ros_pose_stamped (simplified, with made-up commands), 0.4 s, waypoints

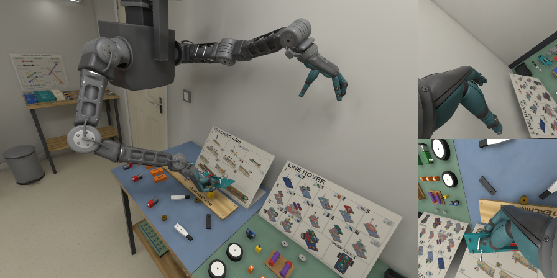R 516 -80 991, 80 60 -2, 7 -12 -99, 1, tips 13 38 124, 23 52 126, 5 55 125, -11 43 56. L 790 54 1452, 14 25 -96, -99 2 -14, 96, tips 15 12 123, 21 -106 124, 4 -106 125, -13 -107 122. Base. Camera 771 -719 1591, -40 78 -47, 86 50 10
right_pose: {position: {x: 0.5158, y: -0.0802, z: 0.9909}, orientation: {x: -0.660, y: 0.271, z: -0.356, w: 0.604}}
right_gripper: {position: 0.0006}
right_thumb: {thumb_x: 0.0134, thumb_y: 0.0382, thumb_z: 0.1243}
right_index: {index_x: 0.0233, index_y: 0.0522, index_z: 0.1260}
right_middle: {middle_x: 0.0052, middle_y: 0.0554, middle_z: 0.1253}
right_ring: {ring_x: -0.0107, ring_y: 0.0431, ring_z: 0.0559}
left_pose: {position: {x: 0.7897, y: 0.0541, z: 1.4517}, orientation: {x: -0.699, y: 0.700, z: 0.039, w: 0.141}}
left_gripper: {position: 0.0960}
left_thumb: {thumb_x: 0.0150, thumb_y: 0.0120, thumb_z: 0.1231}
left_index: {index_x: 0.0211, index_y: -0.1057, index_z: 0.1242}
left_middle: {middle_x: 0.0040, middle_y: -0.1062, middle_z: 0.1253}
left_ring: {ring_x: -0.0125, ring_y: -0.1069, ring_z: 0.1215}
base: {forward: 0.0000, left: 0.0000, turn_left: 0.000}

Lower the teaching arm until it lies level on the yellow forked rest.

right_pose: {position: {x: 0.5191, y: -0.0815, z: 0.9357}, orientation: {x: -0.677, y: 0.325, z: -0.294, w: 0.591}}
right_gripper: {position: 0.0000}
right_thumb: {thumb_x: 0.0194, thumb_y: 0.0612, thumb_z: 0.1144}
right_index: {index_x: 0.0208, index_y: 0.0400, index_z: 0.1214}
right_middle: {middle_x: 0.0052, middle_y: 0.0443, middle_z: 0.1196}
right_ring: {ring_x: -0.0103, ring_y: 0.0427, ring_z: 0.0559}
left_pose: {position: {x: 0.7897, y: 0.0540, z: 1.4518}, orientation: {x: -0.699, y: 0.700, z: 0.039, w: 0.140}}
left_thumb: {thumb_x: 0.0150, thumb_y: 0.0119, thumb_z: 0.1231}
left_index: {index_x: 0.0211, index_y: -0.1056, index_z: 0.1242}
